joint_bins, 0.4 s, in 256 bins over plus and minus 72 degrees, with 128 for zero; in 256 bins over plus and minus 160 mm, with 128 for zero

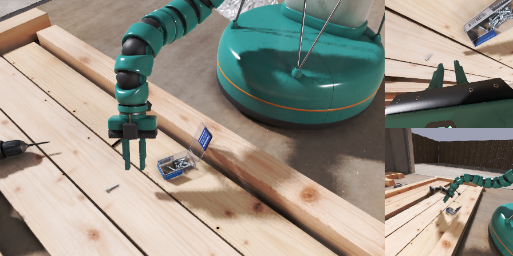R joints -24 7 17 20 45 -25 -26, 691 -40 105, 37 34 -86, -69 73 -1, 25. Torso joints 72. Camera 975 429 749, -52 -49 -70, -69 73 -1

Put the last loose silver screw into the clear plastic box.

114 127 134 126 122 131 79 59 128
